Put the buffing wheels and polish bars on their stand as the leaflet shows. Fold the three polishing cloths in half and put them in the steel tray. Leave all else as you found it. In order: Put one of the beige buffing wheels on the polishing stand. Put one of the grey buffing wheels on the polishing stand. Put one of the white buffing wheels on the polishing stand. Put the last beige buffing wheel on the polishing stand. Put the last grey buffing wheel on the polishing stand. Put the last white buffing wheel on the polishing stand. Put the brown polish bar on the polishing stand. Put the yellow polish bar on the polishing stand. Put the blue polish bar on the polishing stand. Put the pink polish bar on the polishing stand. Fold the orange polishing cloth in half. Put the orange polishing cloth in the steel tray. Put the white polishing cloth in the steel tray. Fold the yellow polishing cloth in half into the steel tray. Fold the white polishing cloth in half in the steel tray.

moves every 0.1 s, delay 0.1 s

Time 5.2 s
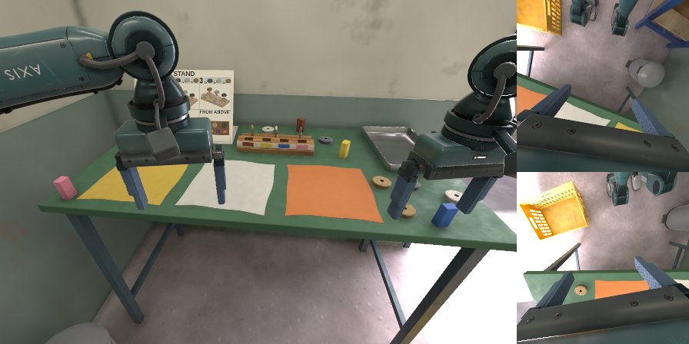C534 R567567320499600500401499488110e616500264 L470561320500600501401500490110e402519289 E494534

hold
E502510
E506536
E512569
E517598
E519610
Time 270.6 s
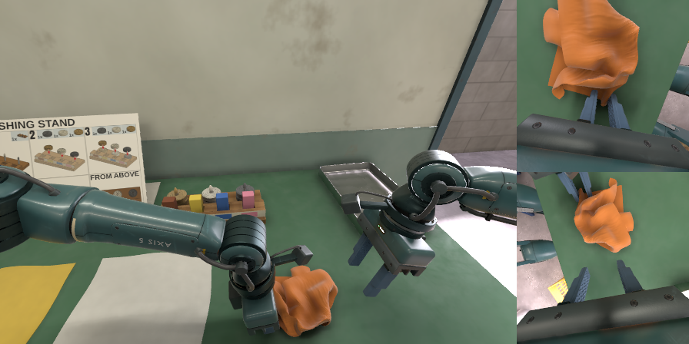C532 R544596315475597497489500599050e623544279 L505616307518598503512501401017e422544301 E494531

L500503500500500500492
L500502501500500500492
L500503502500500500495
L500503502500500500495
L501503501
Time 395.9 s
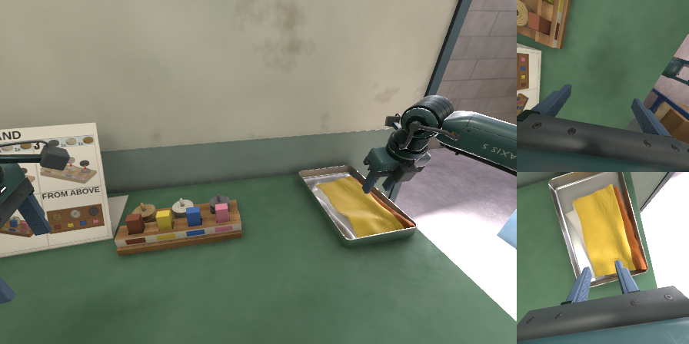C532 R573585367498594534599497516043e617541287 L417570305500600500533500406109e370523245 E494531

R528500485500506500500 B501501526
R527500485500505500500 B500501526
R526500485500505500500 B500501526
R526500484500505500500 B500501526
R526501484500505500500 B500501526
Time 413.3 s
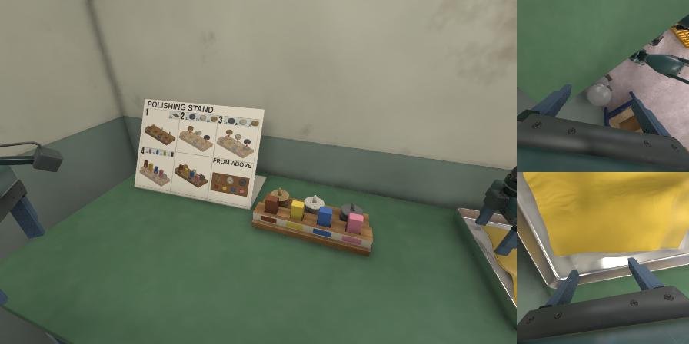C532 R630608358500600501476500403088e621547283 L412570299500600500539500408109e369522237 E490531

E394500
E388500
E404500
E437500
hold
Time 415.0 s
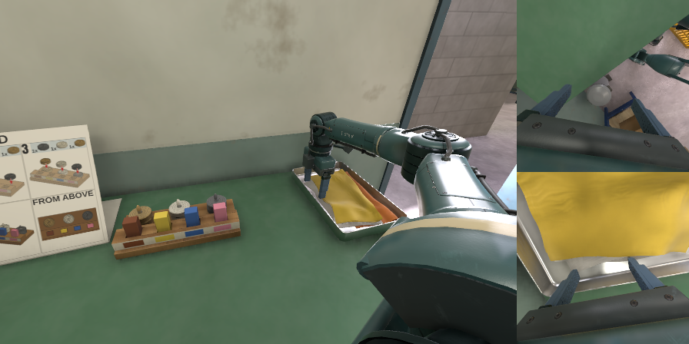C532 R543613407500600500531500405088e573548339 L388570243500600500582500442109e384522168 E459531

R500507500500500500500
R500504500
hold
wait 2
R500501500
R499502499
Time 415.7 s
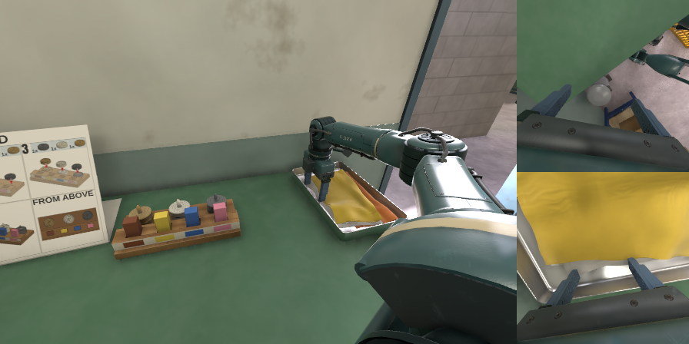C532 R544616407500600500531500405088e573549339 L388570243500600500582500442109e384522168 E459531

R499503499
hold
hold
R500503500
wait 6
R500502500500500500504
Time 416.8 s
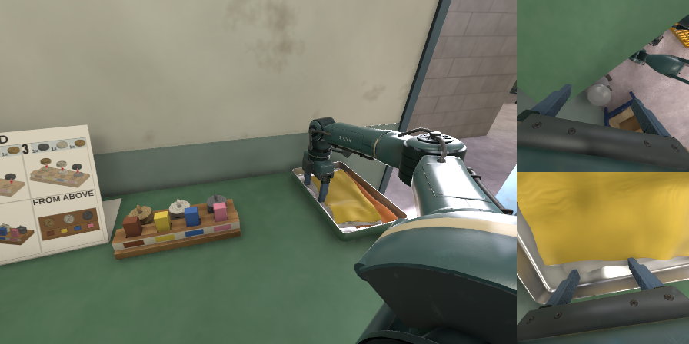C532 R543616407500600499531499405088e573549339 L388570243500600500582500442109e384522168 E459531

R500503499
R500503498501500500504
R501502498
R501503498500500501503
R501503498
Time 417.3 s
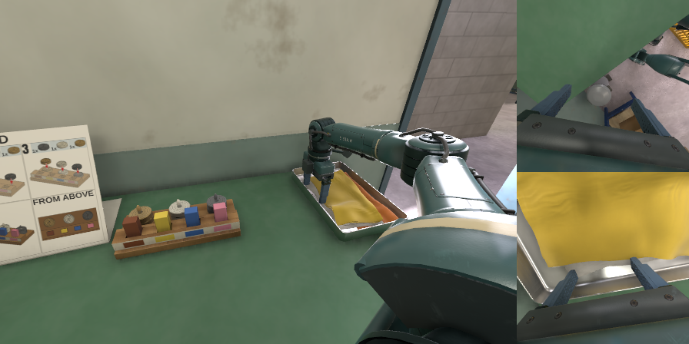C532 R543616406500600499531499405098e573549339 L388570243500600500582500442109e384522168 E459531

R501503498500500500504
R501503498
R501502498501500500504
R501503498
R501503498501500500504
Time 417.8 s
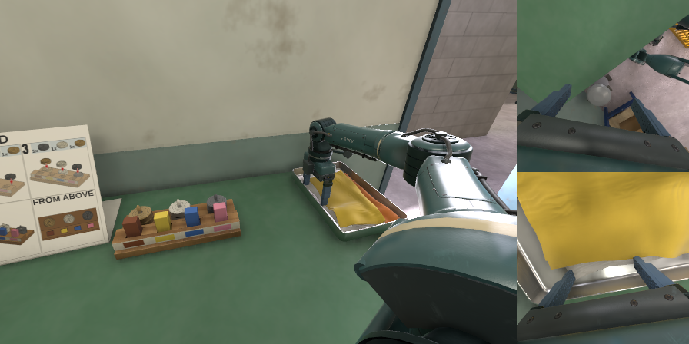C532 R544616405500600499531499405106e575549338 L388570243500600500582500442109e384522168 E459531

R501503498
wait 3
R501502500
hold
hold
R500500500
R501499500500501501500
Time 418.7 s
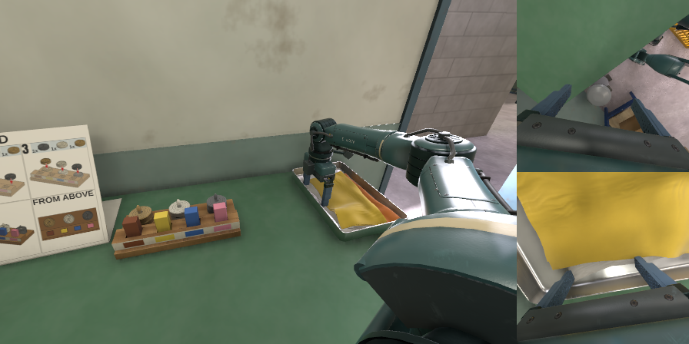C532 R544616404501600499531499405110e575549338 L388570243500600500582500442109e384522168 E459531

R501497500501501501500
R500494499501501501491
R499494496
R499497494500500500484
R500499493
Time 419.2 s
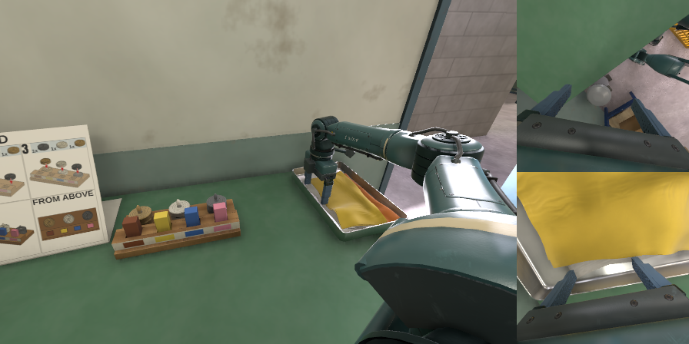C532 R544614403500600500530500405092e578548336 L388570243500600500582500442109e384522168 E459531

R500500492500500500490
R500500492
R500501493500500500497
R501503495
R500505496
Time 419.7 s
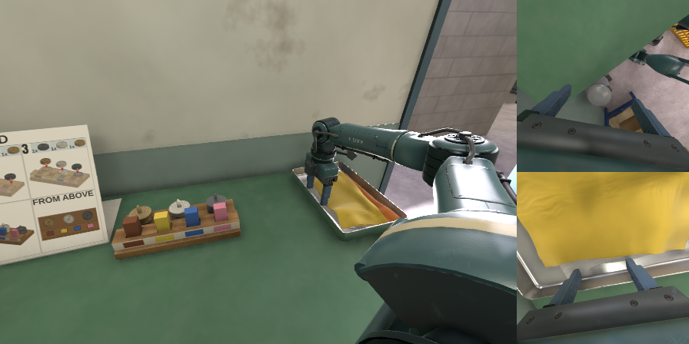C532 R544614399500600500530500405080e581548335 L388570243500600500582500442109e384522168 E459531

R500506498
R500505500
hold
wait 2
R500501500
R500503500
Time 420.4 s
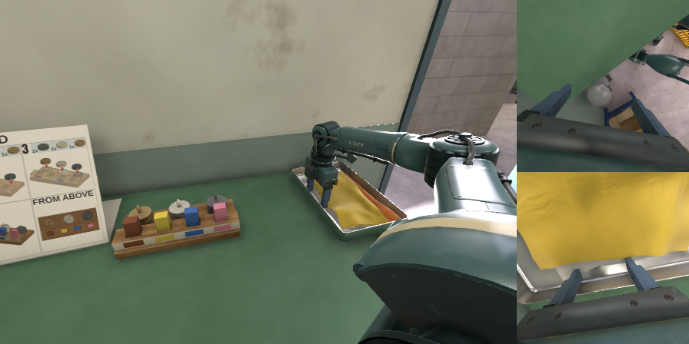C532 R544616399500600500530500405080e581548334 L388570243500600500582500442109e384522168 E459531

R500504500
R500505500
hold
hold
R500504500
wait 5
R500504500500500500504
R500504501
R500504501499500500508
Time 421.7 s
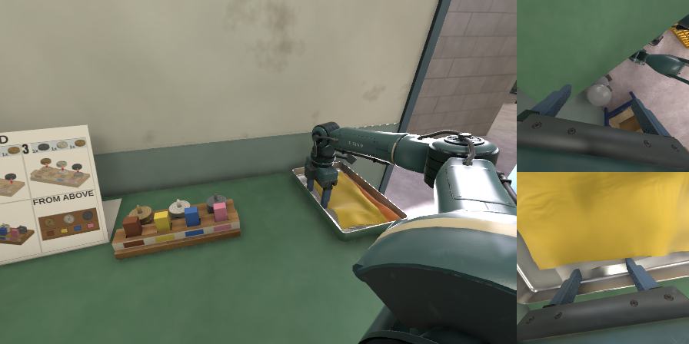C532 R544616399500600501530501405080e581548335 L388570243500600500582500442109e384522168 E459531

R499504502
R499504502500500500511
R499504502
R500504502499500500509
R500504502
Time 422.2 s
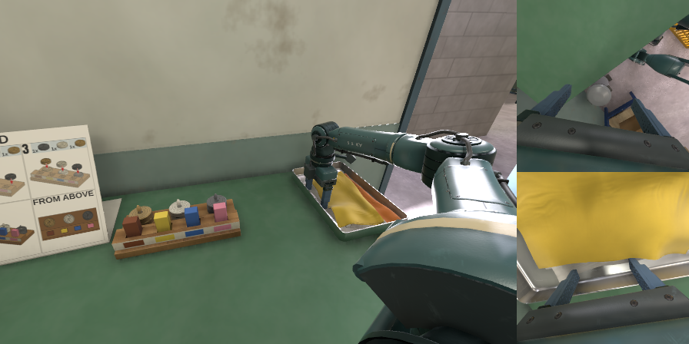C532 R543616400500600501530501405094e580548335 L388570243500600500582500442109e384522168 E459531

R500504502500500500504
R500504502
R500504502500500500504
R499504502
R499504502500499500504
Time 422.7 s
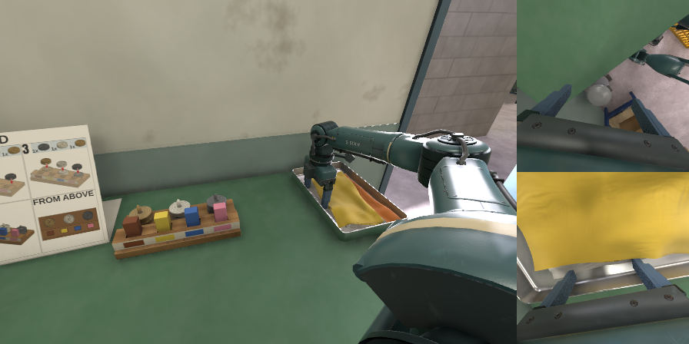C532 R543617401500600501530501405102e579548336 L388570243500600500582500442109e384522168 E459531

R499504503
R500503503500500501504
R500503503
R500504502500500500500
hold
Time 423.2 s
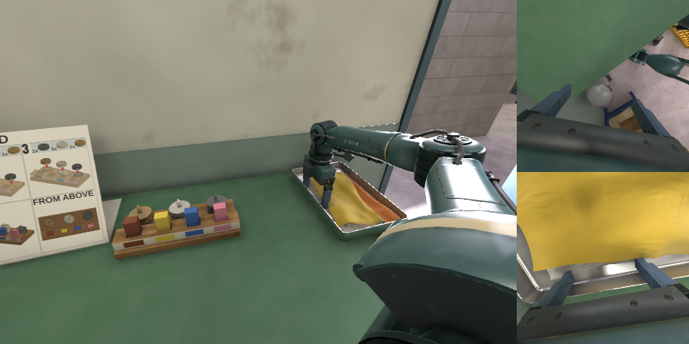C532 R543617402499600500530500405110e578549337 L388570243500600500582500442109e384522168 E459531

hold
hold
R500498500
R500493500
R500486499
R500480498
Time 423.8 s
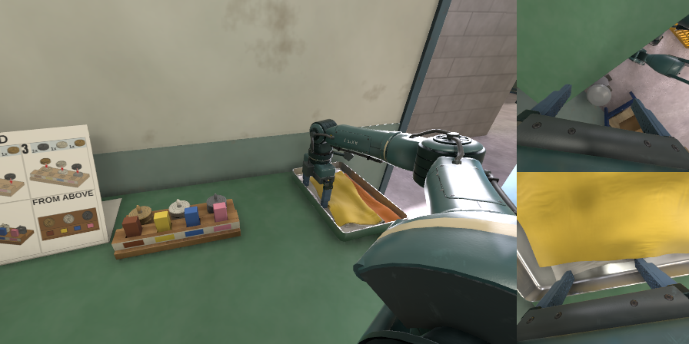C532 R543615402500600500530500405110e578548336 L388570243500600500582500442109e384522167 E459531

R500478497
R500478497
R501477496
R502477496
R502478496
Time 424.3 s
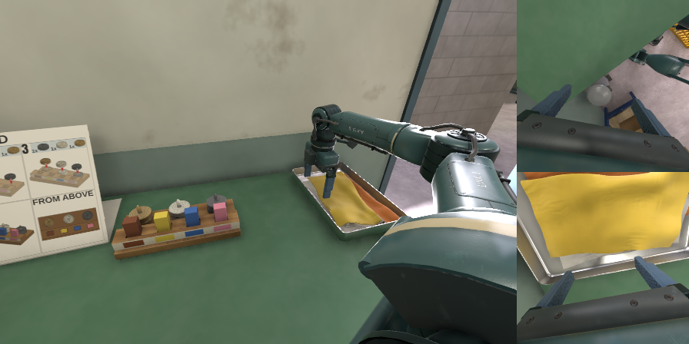C532 R543603400499600501530501405110e581545335 L388570243500600500582500442109e384522168 E459531

R501479496
R501483497
R501488498
R500493499
hold
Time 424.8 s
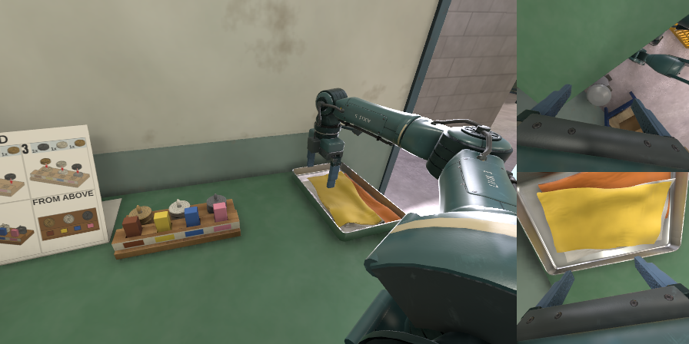C532 R544594399500600500530501405110e582544334 L388570243500600500582500442109e384522168 E459531

R500500500
hold
R500499499
R502493495
R504485490
R507476483
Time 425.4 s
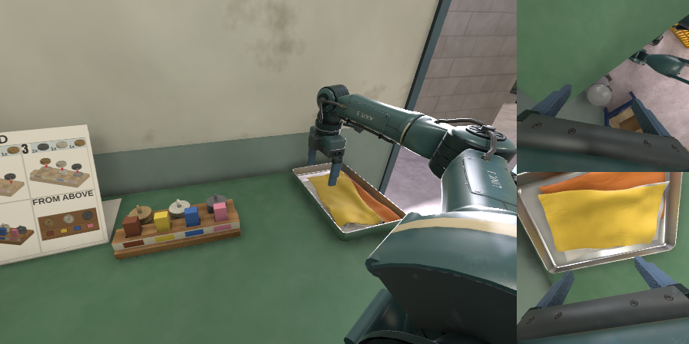C532 R544590397500600500530501405110e584544333 L388570243500600500582500442109e384522167 E459531

R509471477499500500500
R511473473
R512478469
R513484466
R514488463
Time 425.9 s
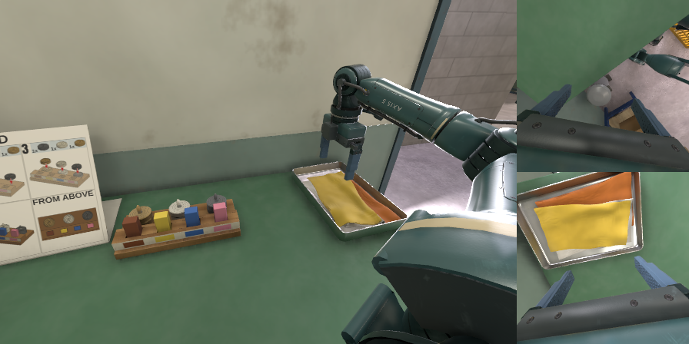C532 R550578382500600500530500405110e594542324 L388570243500600500582500442109e384522168 E459531

R515492461
R516494459
R515495460e522505471
R515496459e520504468
R516496458e520497464 Le500499501
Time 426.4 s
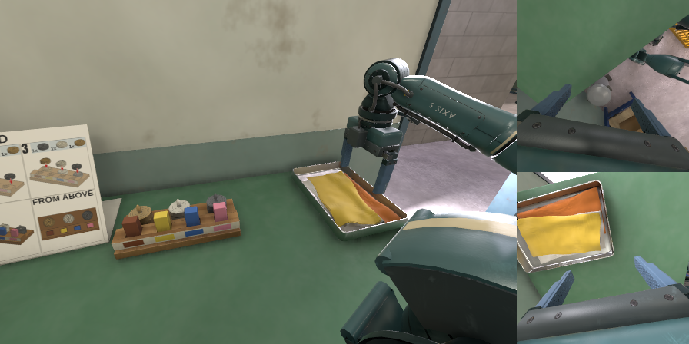C532 R559574361500600500530500405110e607543308 L388570243500600500582500442109e384521167 E459531

R516495459e518487460
R516495459e517481455
R515495459e514475451
R515495459e510472447
R515495460e506476447
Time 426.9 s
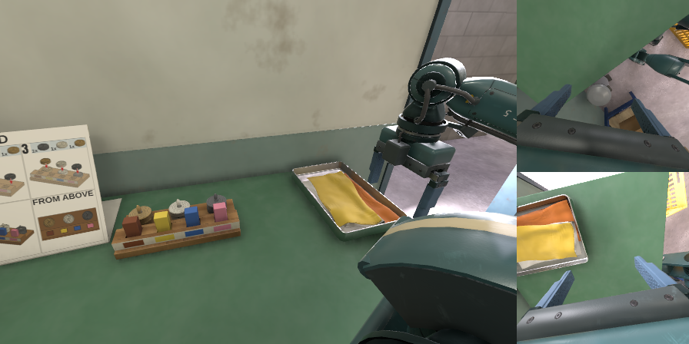C532 R567572339500600500530500405110e615533283 L388570243500600500582500442109e384522168 E459531

R513496467
R509497476
R505499488
hold
R500500500
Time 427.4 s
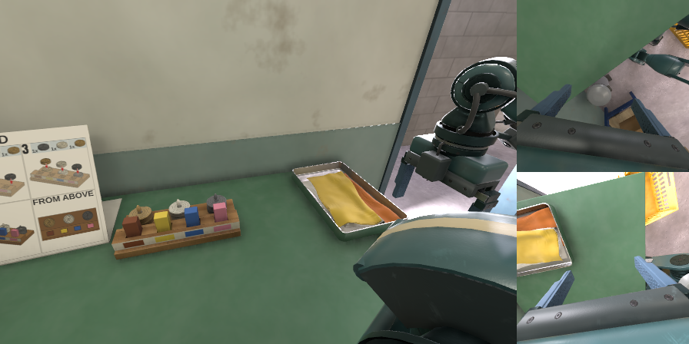C532 R571570328500600500531500405110e616531270 L388570243500600500582500442109e384522168 E459531

hold
hold
hold
hold
hold
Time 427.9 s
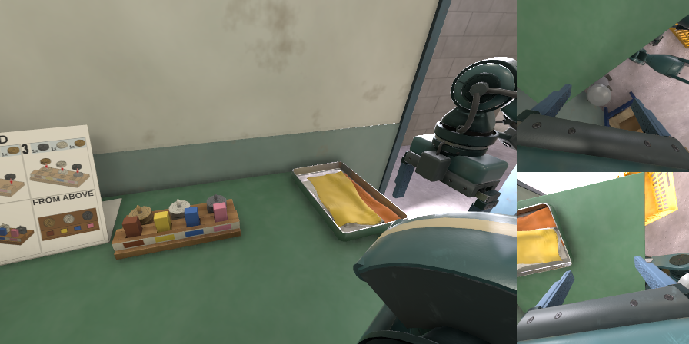C532 R571570328500600500530500405110e616531270 L388570243500600500582500442109e384522168 E459531

hold
hold
hold
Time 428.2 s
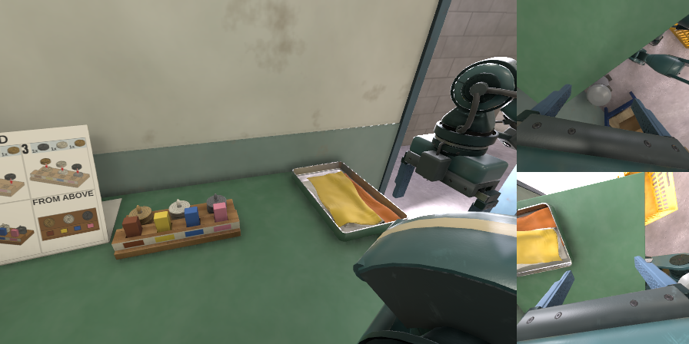C532 R571570328500600500530499405110e616531270 L388570243500600500582500442109e384522168 E459531

hold
hold
hold
hold
hold
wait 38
done
